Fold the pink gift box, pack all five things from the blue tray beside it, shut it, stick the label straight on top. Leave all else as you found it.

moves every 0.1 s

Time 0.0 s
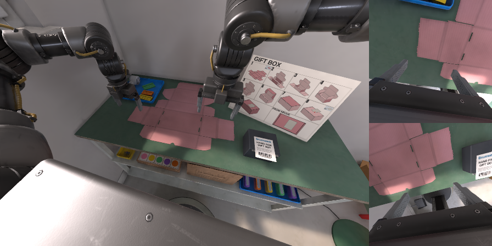C551 R530585331500600500596500471110e583507301 L433610365500600500596500471110e386531331

hold
R500499500 L500498500
R500495500e500495500 L500495500e500495500
R500489500e500489500 L500489500e500489500
R500483499e500483500 L500484500e500483500
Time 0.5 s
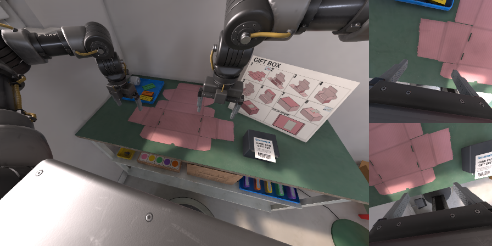C551 R530585331500600500596500471110e583506300 L433610365500600500596500471110e386531330

R500480499e500480500 L500479499e500480500
R501476499e500477499 L501475499e500478500
R501473500e500475498 L501473500e500476500
R500475500e500476499 L500475500e500477500
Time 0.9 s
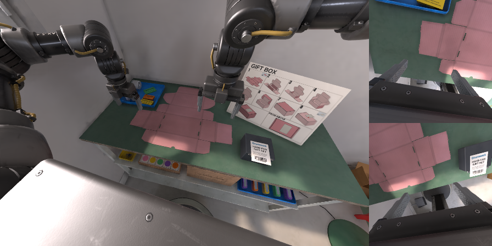C551 R530584331500600500596500471110e583506300 L433608365500600500596500471110e386531330

R500476500e500477500 L500476500e500477500
R500478500e500478500 L500478500e500477500
R500477500e500477500 L500477500e500477500
R500477500e500477500 L500477499e500477500
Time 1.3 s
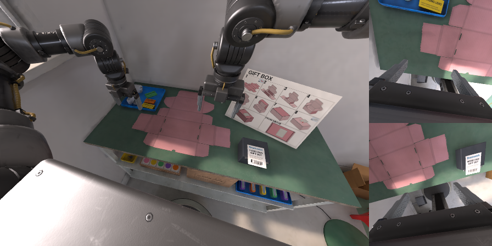C551 R530583331500600500596500471110e583506300 L433608365500600500596500471110e386530330

R500477500e500477500 L500477499e500477500
R500477500e500477500 L500477500e500477500
R500476500e500477500 L500477500e500477500
R500478500e500478500 L500479500e500478500
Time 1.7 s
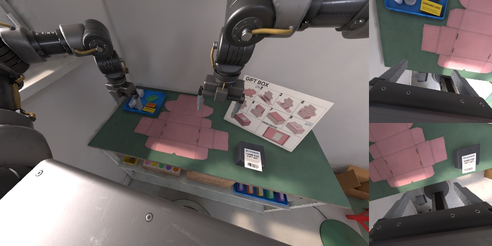C551 R530583331500600500596500471110e583506300 L433608365500600500596500471110e386530330

R500479500e500479500 L501478500e500478500
R500480499e500480500 L501479500e500480500
R500480499e500480500 L500479500e500480500
R501480500e500480500 L500480500e500480500
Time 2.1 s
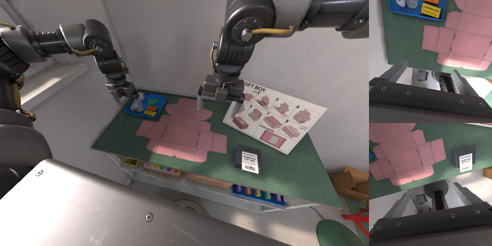C551 R530583331500600500596500471110e583506300 L433608365500600500596500471110e386530330

R501480500e500480500 L500480500e500480500
R500480500e500480500 L500481500e500480500
R500480500e500480500 L500480500e500480500
R500480500e500480500 L500479500e500480500
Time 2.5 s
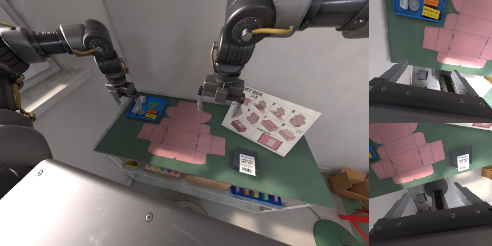C551 R530583331500600500596500471110e583505300 L433608365500600500596500471110e386530330

R500481500e500481501 L500480499e500481500
R500482499e501482501 L500483499e500481501
R500486499e501484502 L500487500e500483501
R500491500e501489501 L501491500e500489501
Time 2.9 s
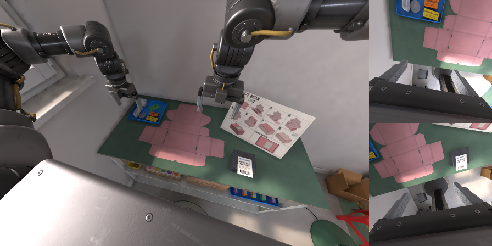C551 R530585331500600500596500471110e583506301 L433610365500600500596500471110e386531330

Le499496500
L500499500
hold
hold
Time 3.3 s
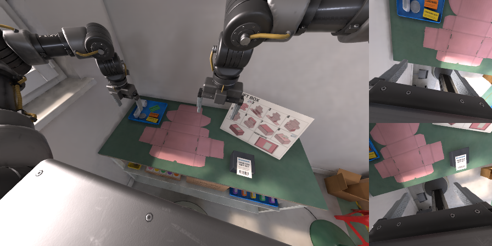C551 R530585331500600500596500471110e583507301 L433610365500600500596500471110e386531330

hold
hold
R501500500500501500500
R501501500500502500500
R501502500500505500500
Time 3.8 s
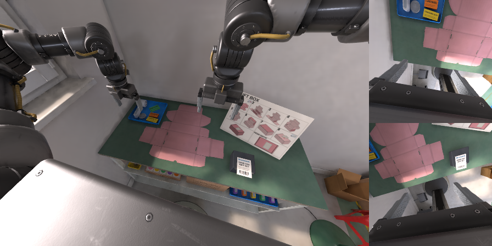C551 R530586331500600500595500470110e583507301 L433610365500600500596500471110e386531331

R501503501500507500500
R501504501500509500500
R501505502500512500500
R501506502500514500500e502503501
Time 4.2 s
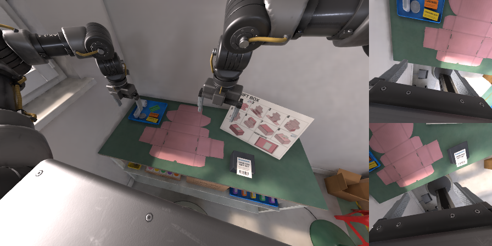C551 R531588332500600500590500456110e583509302 L433610365500600500596500471110e386531331

R502507502500516500500e502503501
R502508502500518500500e503504501
R503509502500520501500e503506502
R503510503500523501500e503507503
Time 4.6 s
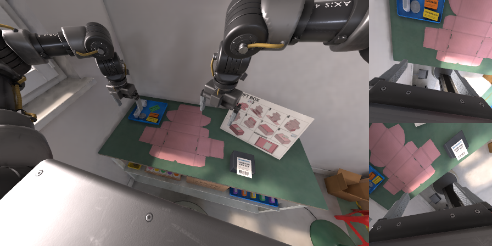C551 R532590332500600500577500437110e584510302 L433610365500600500596500471110e386531331

R503511503500525500500e503508503
R503512503500526500500e502507503
R503513503500528500500e503508503
R503514503500531500500e504510504
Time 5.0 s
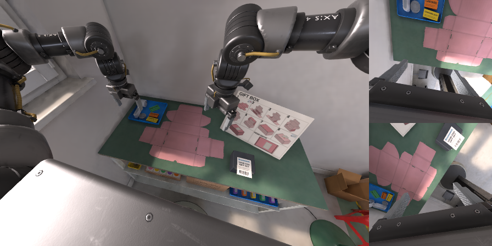C551 R533596334499600500544500410110e585513304 L433610365500600500596500471110e386531331

R504515503500532500500e504511504
R504515503500533501500e504511504
R504516503500535501500e504510503
R504517502500536500500e503512504
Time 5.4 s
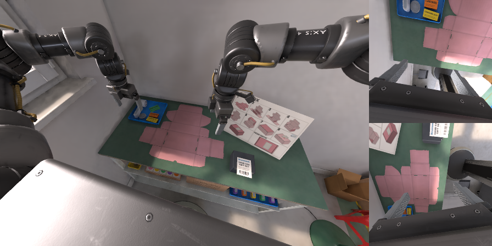C551 R534602335499600500503500400110e587518305 L433610365500600500596500471110e386531331

R504518502500537500500e503513504
R504519502500538500500e504514504
R504519502500539500500e503512503
R504519501499541500500e503512503
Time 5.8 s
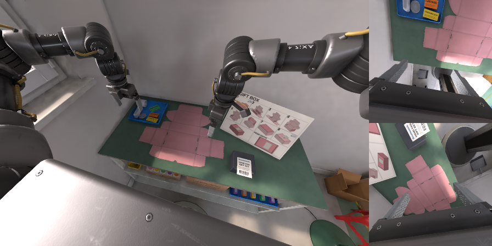C551 R536611336499600500445500417110e588523307 L433610365500600500596500471110e386531330

R504519501500541501500e504513503
R505520500500541500500e505514503
R505520500500541500500e504514503
R505521500499542500500e503515503
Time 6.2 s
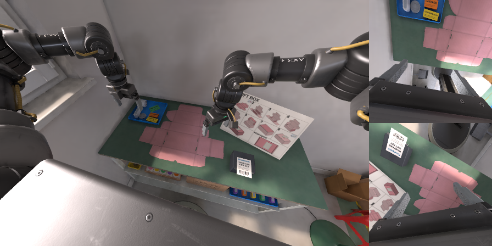C551 R538619336499600500407499462110e589529308 L433610365500600500596500471110e386531331

R504520500499542501500e504514502
R504520499499542500500e504514502
R505520498500542500500e503514502
R505521498500541500500e502514502
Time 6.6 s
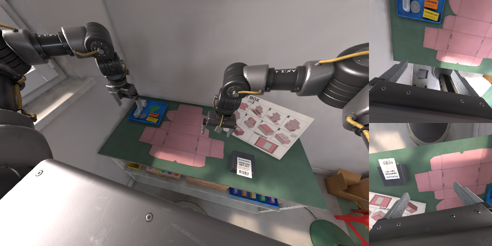C551 R540628336499600500402499521110e591535309 L433610365500600500596500471110e386531330

R505521497500541500500e504513501
R504519497499540500500e504513501
R504519497499540500500e504514501
R504519497500539500500e502514501
